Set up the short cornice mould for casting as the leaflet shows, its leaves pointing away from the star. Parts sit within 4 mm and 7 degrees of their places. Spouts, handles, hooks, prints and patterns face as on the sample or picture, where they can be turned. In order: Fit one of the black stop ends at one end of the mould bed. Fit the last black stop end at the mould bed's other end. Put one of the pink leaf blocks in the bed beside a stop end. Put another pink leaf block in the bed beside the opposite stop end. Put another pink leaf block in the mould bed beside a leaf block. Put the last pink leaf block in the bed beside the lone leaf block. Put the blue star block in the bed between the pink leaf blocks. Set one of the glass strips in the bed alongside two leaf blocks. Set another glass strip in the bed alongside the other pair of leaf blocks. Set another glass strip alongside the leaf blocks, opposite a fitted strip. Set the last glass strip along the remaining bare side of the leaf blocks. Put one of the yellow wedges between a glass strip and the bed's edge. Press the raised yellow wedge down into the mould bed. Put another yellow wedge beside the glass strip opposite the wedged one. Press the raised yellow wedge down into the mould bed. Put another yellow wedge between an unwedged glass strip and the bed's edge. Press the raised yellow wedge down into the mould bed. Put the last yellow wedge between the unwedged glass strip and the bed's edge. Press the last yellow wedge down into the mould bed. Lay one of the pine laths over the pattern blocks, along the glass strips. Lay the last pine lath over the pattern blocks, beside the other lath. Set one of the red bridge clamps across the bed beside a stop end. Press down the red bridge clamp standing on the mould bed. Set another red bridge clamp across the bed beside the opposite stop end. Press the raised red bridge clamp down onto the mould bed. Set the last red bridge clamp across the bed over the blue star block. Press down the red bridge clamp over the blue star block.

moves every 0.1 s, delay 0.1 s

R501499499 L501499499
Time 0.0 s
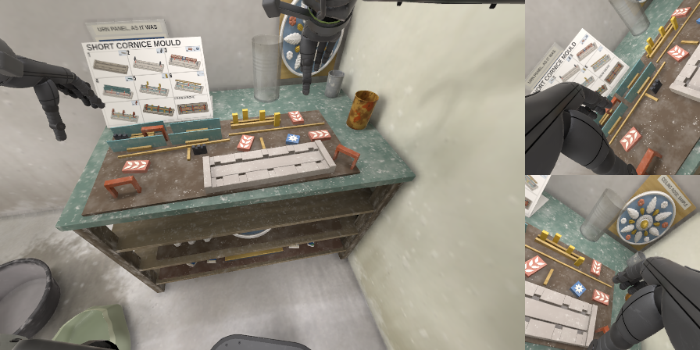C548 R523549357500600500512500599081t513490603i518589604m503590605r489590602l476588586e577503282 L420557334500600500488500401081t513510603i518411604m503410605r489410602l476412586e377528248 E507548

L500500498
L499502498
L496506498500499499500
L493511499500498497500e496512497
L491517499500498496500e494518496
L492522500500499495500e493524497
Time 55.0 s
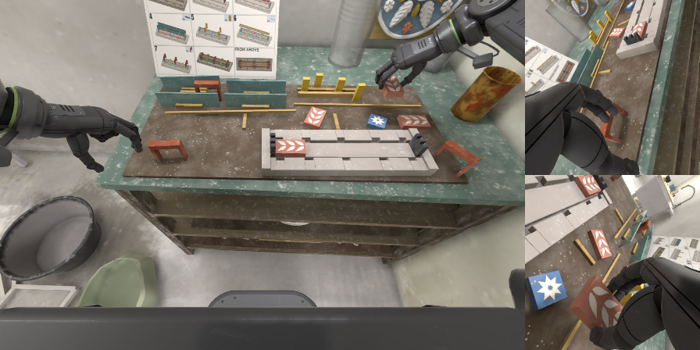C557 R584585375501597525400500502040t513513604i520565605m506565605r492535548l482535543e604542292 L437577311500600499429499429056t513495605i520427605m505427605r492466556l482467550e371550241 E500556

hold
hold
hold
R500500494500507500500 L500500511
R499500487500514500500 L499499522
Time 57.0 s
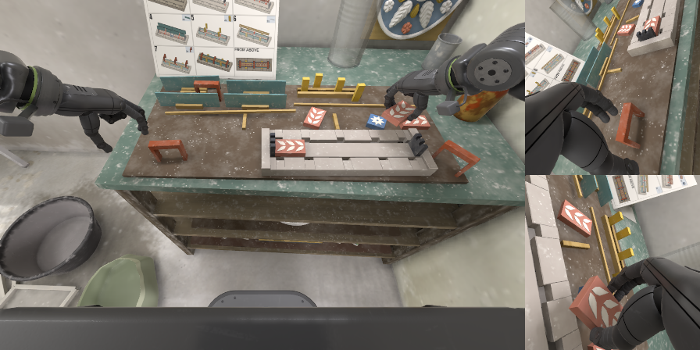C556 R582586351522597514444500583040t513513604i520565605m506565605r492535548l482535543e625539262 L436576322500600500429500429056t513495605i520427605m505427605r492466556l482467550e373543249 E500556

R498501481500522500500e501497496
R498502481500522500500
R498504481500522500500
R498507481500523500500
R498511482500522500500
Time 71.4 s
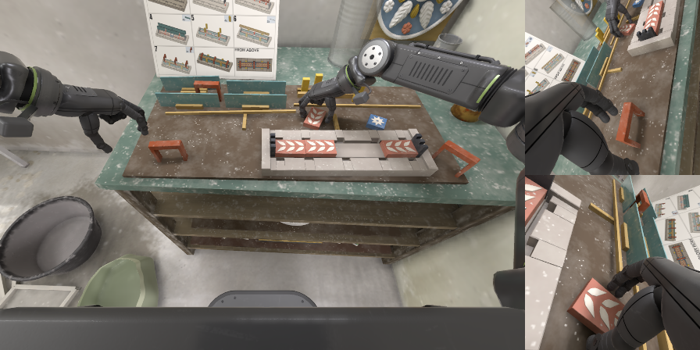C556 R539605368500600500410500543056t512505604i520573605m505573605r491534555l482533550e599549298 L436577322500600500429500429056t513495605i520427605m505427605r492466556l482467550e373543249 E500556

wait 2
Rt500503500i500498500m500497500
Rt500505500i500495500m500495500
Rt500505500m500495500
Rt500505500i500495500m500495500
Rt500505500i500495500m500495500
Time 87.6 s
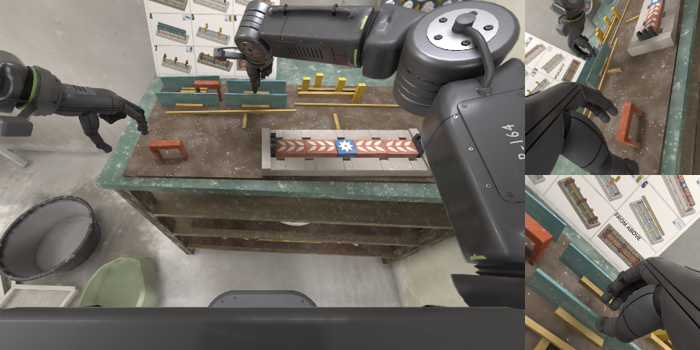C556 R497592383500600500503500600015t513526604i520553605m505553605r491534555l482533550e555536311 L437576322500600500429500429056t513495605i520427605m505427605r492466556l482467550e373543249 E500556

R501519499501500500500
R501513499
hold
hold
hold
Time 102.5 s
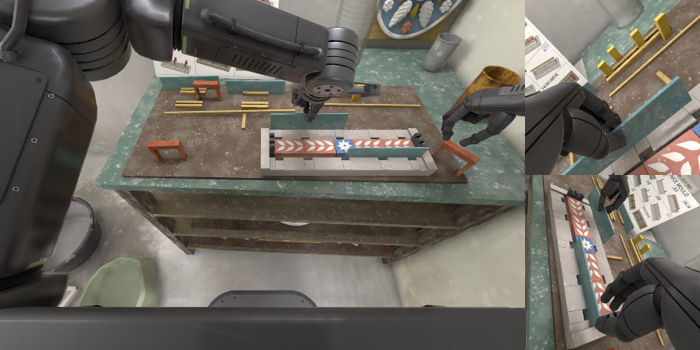C556 R593576321500600500430500571015t513525605i520553605m505553605r492534555l482533550e630552237 L528587347500600500499500400000t513466604i519454605m506455605r492465547l482465543e456520306 E500556

L499499499
hold
L499499498501500500500
L499502496502500500500
L499506494503501499500
L499508493503501499500
L499508494503501499500
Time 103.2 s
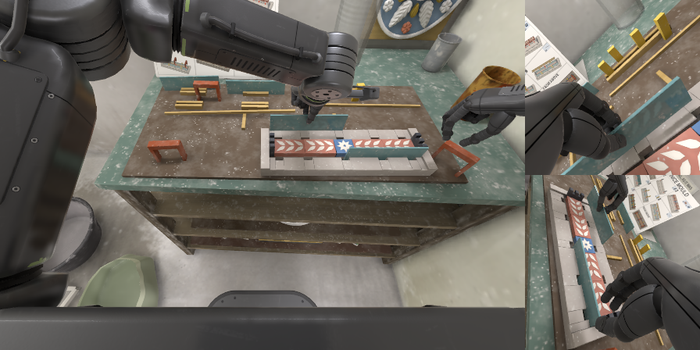C556 R593576321500600500430500571015t513525605i520553605m505553605r492534555l482533550e630552237 L528588347500600502499502400000t513466604i519454605m506455605r492465547l482465543e456520306 E500556

L499506494
L500504494
L499502495
hold
hold
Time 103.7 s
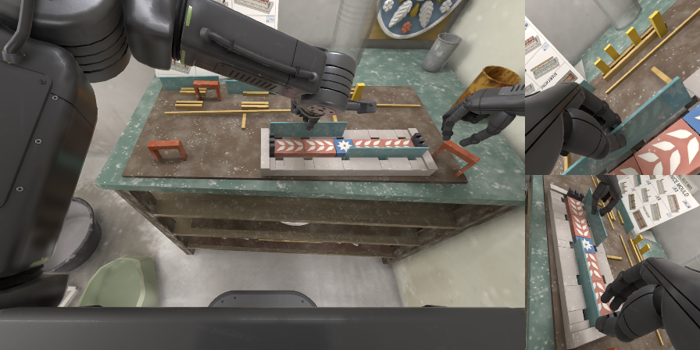C556 R593576321500600500430500571015t513525605i520553605m505553605r492534555l482533550e630552237 L528591344501600504498504400000t513466604i519454605m506455605r492465547l482465543e456521307 E500556

hold
L499499497
L499500495501501500500
L499500495
L499501496
L499504498
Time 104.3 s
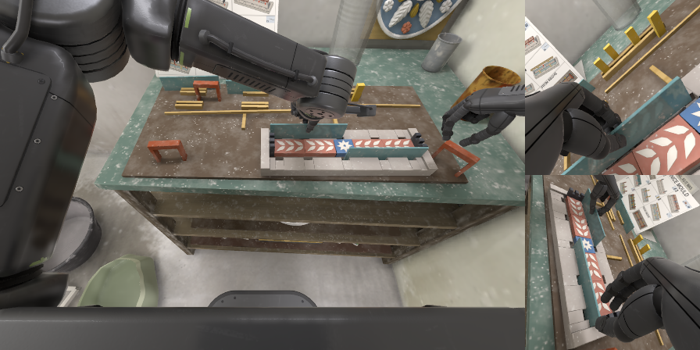C556 R593576321500600500430500571015t513525605i520553605m505553605r492534555l482533550e630552237 L528591343501600505498505400000t513466604i519454605m506455605r492465547l482465543e456521307 E500556

L499507499
L499509499
L499510499
L499509499
L499508499
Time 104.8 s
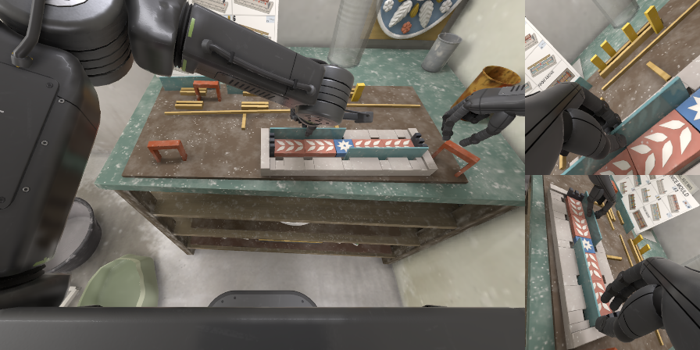C556 R593576321500600500430500571015t513525605i520553605m505553605r492534555l482533550e630552237 L528594343501600505497505400000t513466604i519454605m506455605r492465547l482465543e457523307 E500556

L499505499
hold
hold
L499500499t502488496i499506498m499506497r500499500
L499501499t500496499i500502499m499502499
Lt500501500i500499500m500499500r500501500
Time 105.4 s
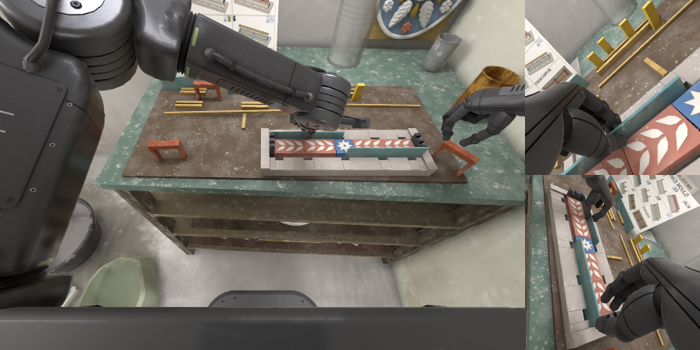C556 R593576321500600500430500571015t513525605i520553605m505553605r492534555l482533550e630552237 L528597343501600505497505400000t513466604i519454605m506455605r492465547l482465543e457524308 E500556

Lt500501500r500501500
Lt500502500i500498500m501498500
L499498499t500502500i500497500m500497500
L499489499t500506500i500494500m500494500r500500501l500500501
L496479501t500506500l500501503
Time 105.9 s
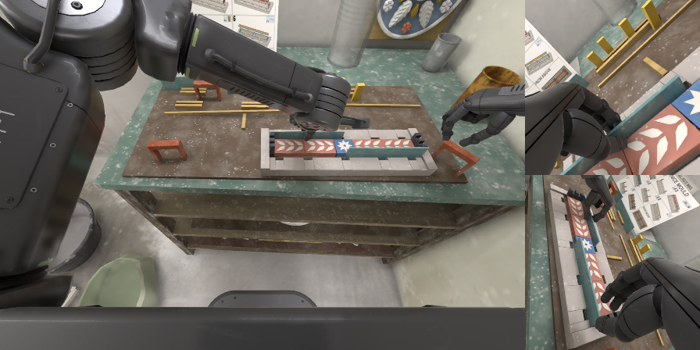C556 R593576321500600500430500571015t513525605i520553605m505553605r492534555l482533550e630552237 L528597343501600505497505400004t513469604i520452605m506452605r492465547l482465543e457524308 E500556

L484475510r500501505
L470478521499499500500m499499500r500501504l501501504
L457486530l500500503
L451493535499499500500r500500502
L448497537e462504499
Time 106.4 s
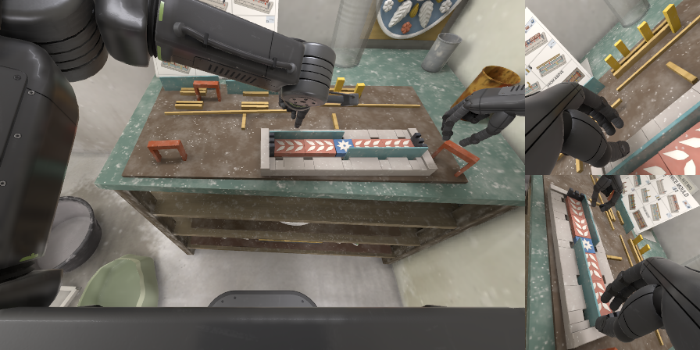C556 R593576321500600500430500571015t513525605i520553605m505553605r492534555l482533550e630552237 L520589349501600504498504400015t513474604i520447606m505447605r492466552l482466547e448521307 E500556

L448499537499499500500r499500503l501501502e465505498
L448499537e468506497
L448499536499498501500r500500502
L448499537r500500501
L448498537
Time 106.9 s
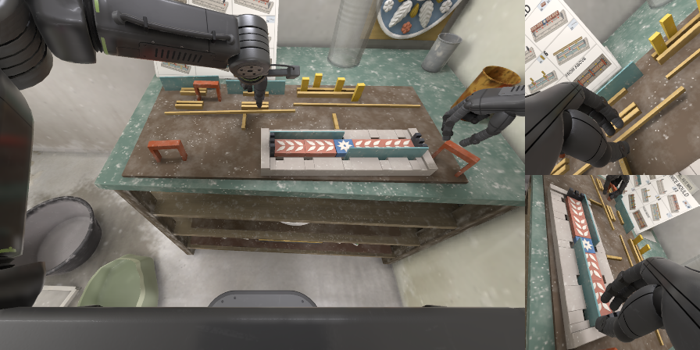C556 R593576321500600500430500571015t513525605i520553605m505553605r492534555l482533550e630552237 L499588364501600502499502400015t513474604i520447606m505447605r491466555l482467550e432523306 E500556

L448499537500499500500
L447499537e482511498
L447499537500499500500e487511499
L448498537500499500500
L448499537500498500500
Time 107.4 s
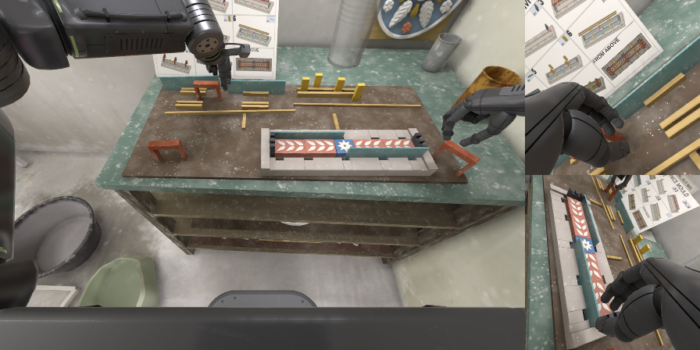C556 R593576321500600500430500571015t513525605i520553605m505553605r492534555l482533550e630552237 L475588383500600501501501400015t513474604i520447606m505447605r492466555l482467550e422528305 E500556

L448499536
L450501535500498500500
L453502533
L462507526
L473510518
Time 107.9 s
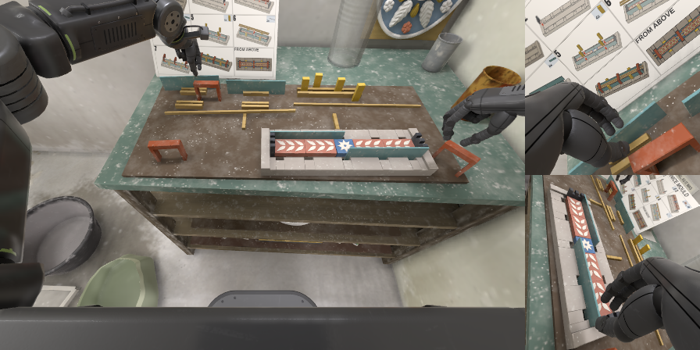C556 R593576321500600500430500571015t513525605i520553605m505553605r492534555l482533550e630552237 L452588399501600500503500400015t513474604i520447606m505447605r492466555l482467550e422537307 E500556

L485508510
hold
L499501500500500501500
hold
hold
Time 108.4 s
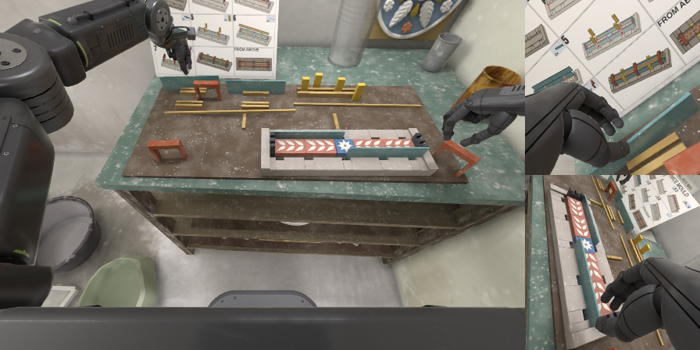C556 R593576321500600500430500571015t513525605i520553605m505553605r492534555l482533550e630552237 L445591405500600500503500400015t513474604i520447606m505447605r492466555l482467550e425542309 E500556

L500507498
L500515498
L500520498e503506502
L500520499500499500500e504507501
Re500500501 L500513499
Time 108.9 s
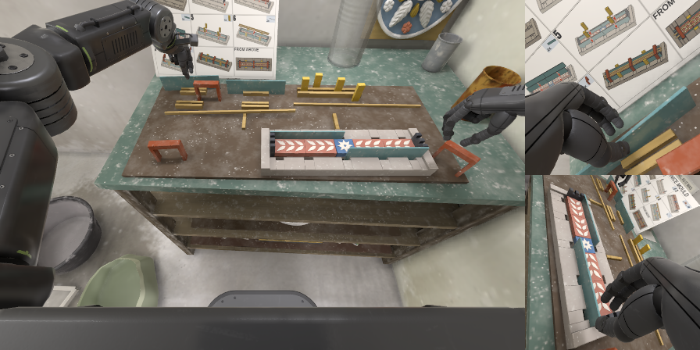C556 R593576321500600500430500571015t513525605i520553605m505553605r492534555l482533550e630552237 L446595404500600500503500400015t513474604i520447606m505447605r492466555l482467550e425543309 E500556

hold
hold
hold
hold
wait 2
Lt500495500i500506500m500504500
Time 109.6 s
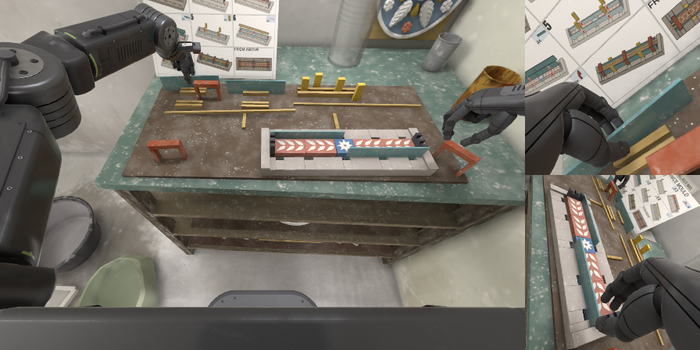C556 R593576321500600500430500571015t513525605i520553605m505553605r492534555l482533550e630552237 L446598404499600500504500400015t513474604i520447606m505447605r492466555l482467550e426545309 E500556

hold
Lt500495500i500506500m500504500
Lt500495500i500506499m500504500
Lt500496500i500506499m500504500
Lt500495500i500505500m500504500
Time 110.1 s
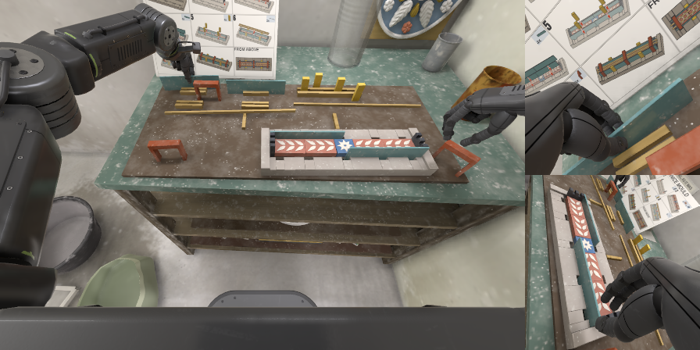C556 R593576321500600500430500571015t513525605i520553605m505553605r492534555l482533550e630552237 L446598404500600500504500400003t513469605i520454606m505453605r492466555l482467550e426545309 E500556

Lt500501500i500501500m500505500
Lt500495498i499503498m500501499
Lt501488496i498505498m500503498r500500498l500500499
Lt502481493i498507497m500504497l500500498
L499494498t502482493i498508497m499506497r500500497
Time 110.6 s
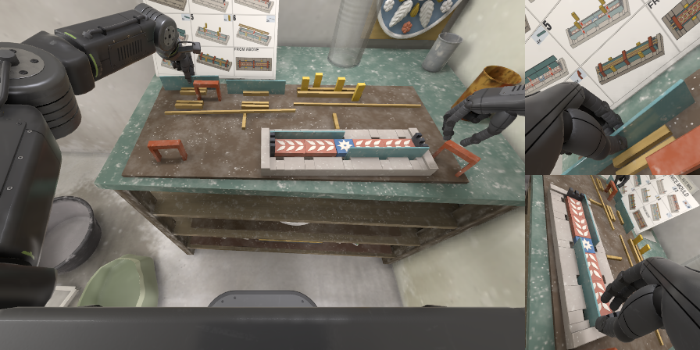C556 R593576321500600500430500571015t513525605i520553605m505553605r492534555l482533550e630552237 L446598404499600500504500400001t513468605i520456605m505455605r492466555l482467550e426545309 E500556

L499483498i498510496m499508496l501500498
L501468497r500500498l501500498
L504453495r500500498
L513451486r500500498l500500498e494471493
L527461472e487466488
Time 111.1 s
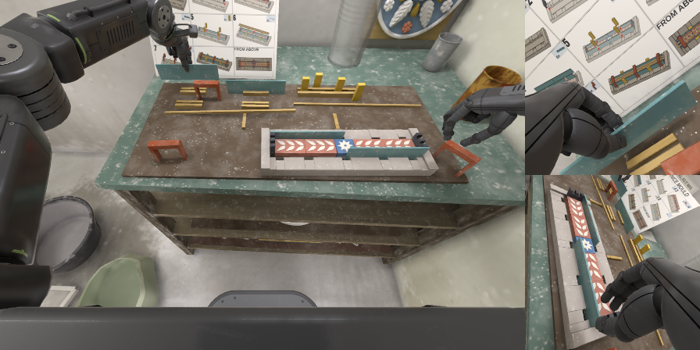C557 R593576320500600500430500571015t513525605i520553605m505553605r492534555l482533550e630552237 L447587404500600500504500400000t513467604i520456606m505455605r492467551l483467547e425540308 E500556

L540476460500501499500r500500498l500500498e484467486
L546489453
L549496451
L549499451499501500500r500499499l500499499
L550500451e505482495
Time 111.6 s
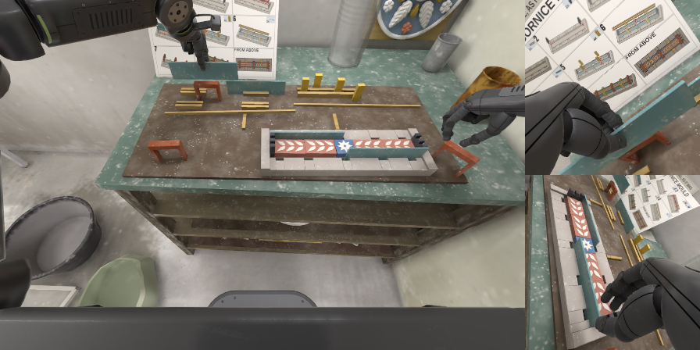C556 R593577321500600500430500571015t513525605i520553605m505553605r492534555l482533550e630552237 L463579388500600501503501400000t513467604i520456606m505455605r492467549l482467545e419527303 E500556

L550500451e511482497
L550500450500501500500e515483499
L550500450r500499499l500499499e518486500
L550500451499502500500e522487502
L550501451e527488503
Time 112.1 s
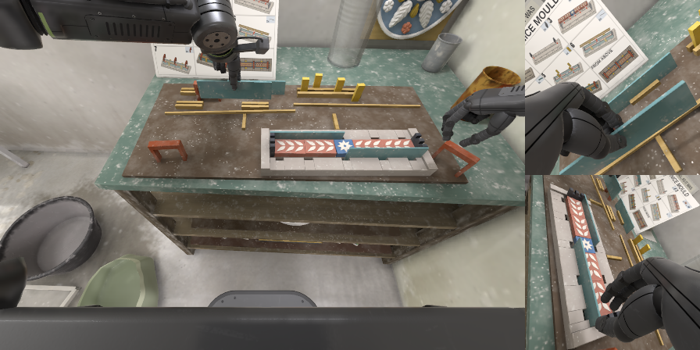C556 R593576321500600500430500571015t513525605i520553605m505553605r492534555l482533550e630552237 L487579365499600501502501400000t513467604i520456606m505455605r492466548l482466543e423519302 E500556

L550500451e530488503
L550500451r499499499e533488502
L549499451500501499500e537489502
L549499451e541489500
L548503452e547483494
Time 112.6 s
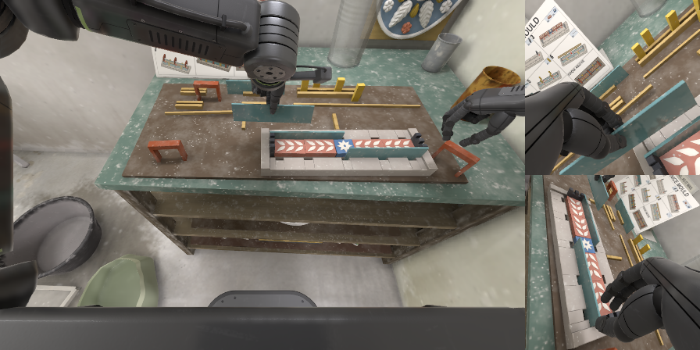C556 R593576321500600500430500571015t513525605i520553605m505553605r492534555l482533550e630552237 L507579346500600501501501400000t513467604i520456606m505455605r491464547l482465543e436513303 E500556

L546507455499501500500e550486493
L538514462e543494495
L525520474e530508503
L513519485e516514507
L505512493e507511506
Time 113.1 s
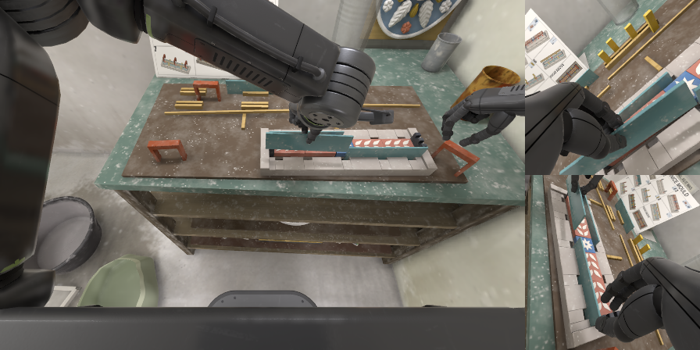C556 R593576321500600500430500571015t513525605i520553605m505553605r492534555l482533550e630552237 L526584328499600500500500400000t513467604i520456606m505455605r491464547l482465543e455509301 E500556

hold
hold
hold
hold
L499502501502499499500
L499505502503497499500e503509505
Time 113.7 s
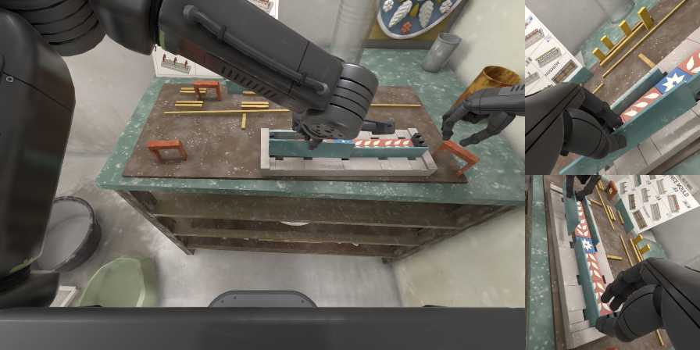C556 R593576321500600500430500571015t513525605i520553605m505553605r492534555l482533550e630552237 L527587327500600500500500400000t513467604i520456606m505455605r491464547l482465543e457512302 E500556

L499508503504496499500e504513506
L499508503504496500500e504514507
L499506503e502513506
L499504503e500513506
hold
